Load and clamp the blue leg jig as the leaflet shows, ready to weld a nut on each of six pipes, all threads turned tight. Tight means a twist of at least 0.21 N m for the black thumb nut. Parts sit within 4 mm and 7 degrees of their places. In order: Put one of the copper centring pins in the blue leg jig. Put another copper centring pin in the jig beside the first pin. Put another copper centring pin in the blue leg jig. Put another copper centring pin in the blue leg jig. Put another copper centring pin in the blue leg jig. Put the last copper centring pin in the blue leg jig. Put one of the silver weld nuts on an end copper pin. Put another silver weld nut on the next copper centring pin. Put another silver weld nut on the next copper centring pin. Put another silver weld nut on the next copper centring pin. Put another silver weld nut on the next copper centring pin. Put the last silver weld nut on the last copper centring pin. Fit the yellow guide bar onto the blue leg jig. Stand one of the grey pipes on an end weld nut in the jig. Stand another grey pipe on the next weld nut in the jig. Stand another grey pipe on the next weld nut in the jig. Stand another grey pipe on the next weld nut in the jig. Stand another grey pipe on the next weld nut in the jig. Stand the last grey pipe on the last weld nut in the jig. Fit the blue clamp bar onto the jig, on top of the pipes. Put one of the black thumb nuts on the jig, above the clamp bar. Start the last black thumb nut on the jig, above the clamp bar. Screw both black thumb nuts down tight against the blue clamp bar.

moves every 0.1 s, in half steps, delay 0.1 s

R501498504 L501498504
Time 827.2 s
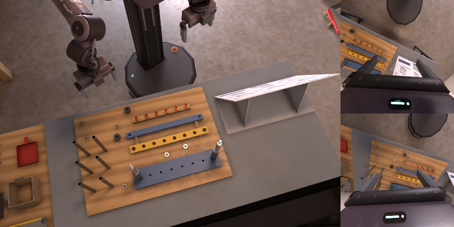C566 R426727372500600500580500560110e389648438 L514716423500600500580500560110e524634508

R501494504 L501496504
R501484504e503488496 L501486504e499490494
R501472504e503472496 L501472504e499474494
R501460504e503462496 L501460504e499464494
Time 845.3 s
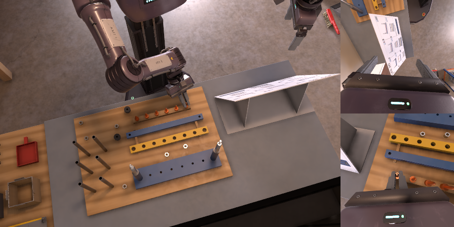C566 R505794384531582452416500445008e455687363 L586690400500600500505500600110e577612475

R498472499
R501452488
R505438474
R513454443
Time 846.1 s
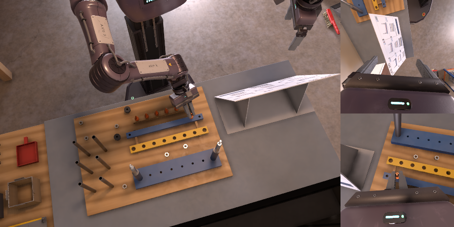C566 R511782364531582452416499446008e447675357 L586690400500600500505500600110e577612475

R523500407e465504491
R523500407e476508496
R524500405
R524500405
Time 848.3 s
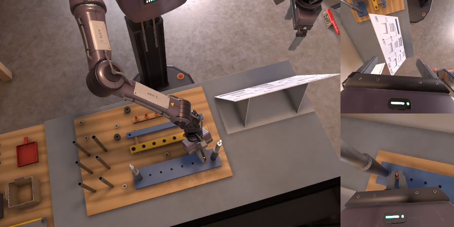C566 R522791321531582452416500445008e442683357 L586690400500600500505500600110e577612475

R498510501
R498508501
R498506501
R498504501500498500510
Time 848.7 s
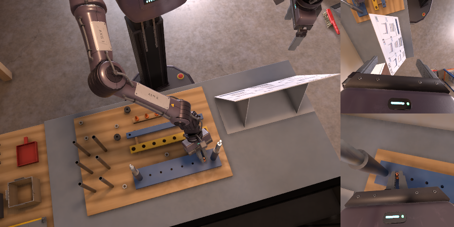C566 R522793321531582452416500445008e443684358 L586690400500600500505500600110e577612475

hold
hold
hold
hold
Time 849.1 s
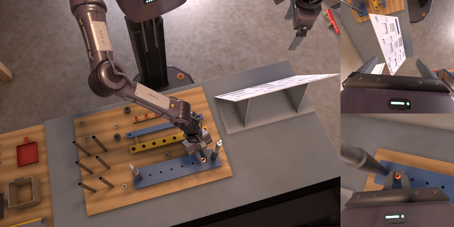C566 R522793321531582452417500445018e443684358 L586690400500600500505500600110e577612475

hold
R498484501
R495468505500502500512
R484460529500504500500
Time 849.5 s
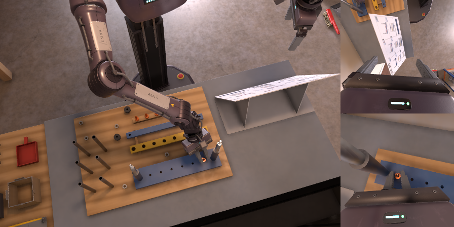C566 R522791321531582452417500445018e443684358 L586690400500600500505500600110e577612475

R470462556500506500500
R460472578500508500500
R452484593500510500500e478498496
R451490597500510500500
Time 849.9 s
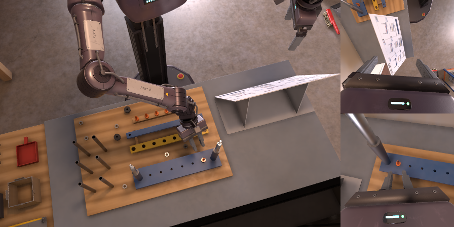C566 R514784338529582450413500450030e435679355 L586689400500600500505500600110e577612475

R453492597500510500500
R453492599500510500500
R451492599500510500500
R451492599500510500500
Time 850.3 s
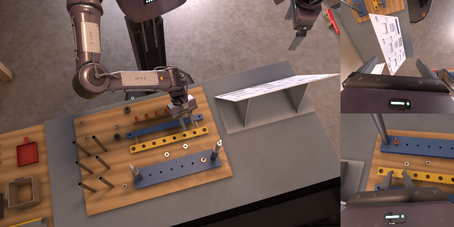C566 R505782357526582449410500456030e432683355 L586690400500600500505500600110e577612475

R451492597500510500500e503564526
R455498589499510502500e510578534
R463508577499508502500e509584542
R479520546500506500500
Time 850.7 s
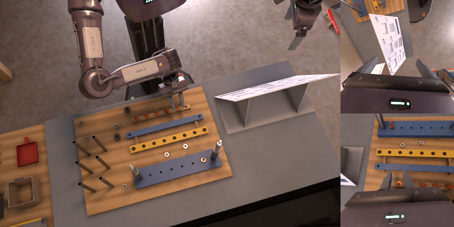C566 R495781379522582447407500462030e431701362 L586689400500600500505500600110e577612475

R491526516
R496518501
hold
hold
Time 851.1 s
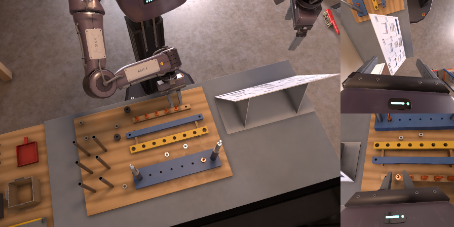C566 R494785380521582447407500464030e432702363 L586690400500600500505500600110e577612475

hold
hold
hold
R497510503500500500488
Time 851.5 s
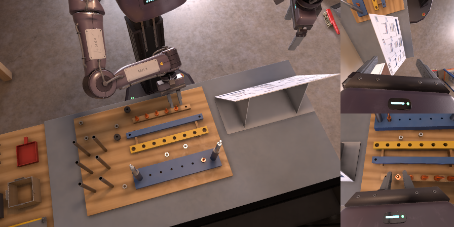C566 R494785380521582447407500464030e432702363 L586689400500600500505500600110e577612475

R497524505
R499532504
R499532502
R498522501
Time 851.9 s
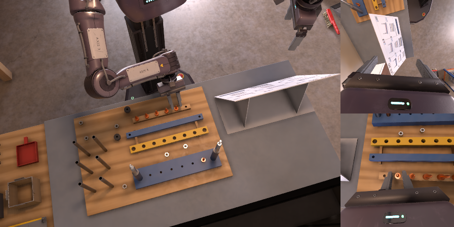C566 R494792381521582447407500464018e435700363 L586690400500600500505500600110e577612475

R498510501
hold
R498500501
R498500501500500500482
R498498501
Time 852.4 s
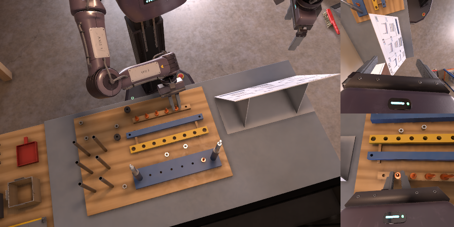C566 R494794381521582447407500464018e436700362 L586690400500600500505500600110e577612475

hold
hold
hold
hold
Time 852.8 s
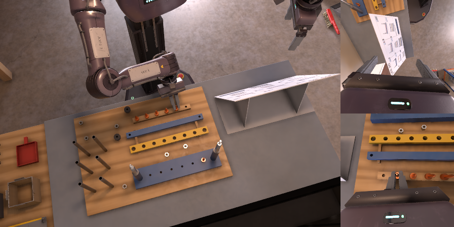C566 R494794381521582447407500464008e436700363 L586690400500600500505500600110e577612475

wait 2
R498488501
R498472499
R500450492
R505438474
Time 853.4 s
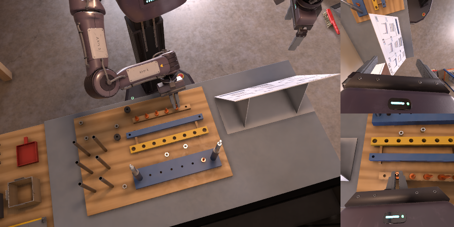C566 R494788380521582447407500464008e432701363 L586690400500600500505500600110e577612475

R513458445
R520482418498500499500
R526494405
R526498403e498436477
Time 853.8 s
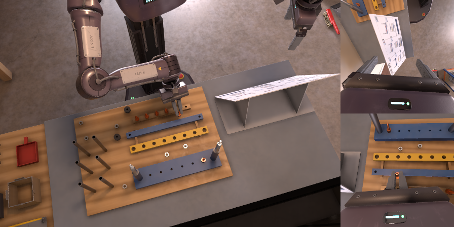C566 R498782364520582446407500464008e429690357 L586690400500600500505500600110e577612475

R524500405
R525498407
R525498407
R523500407
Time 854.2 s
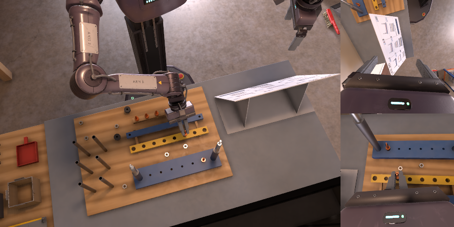C566 R504783342521582446407500464008e430682355 L586689400500600500505500600110e577612475

R523500407
R522502411
R518510424e528500503
R513520443
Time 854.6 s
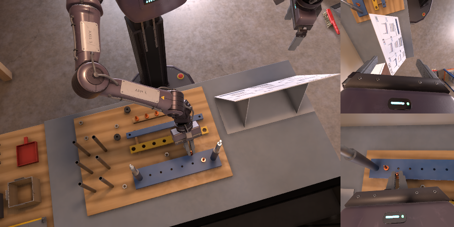C566 R510784322521582447407500464008e433681355 L586690400500600500505500600110e577612475

R508520471
R499518496
R497510503
R495504503
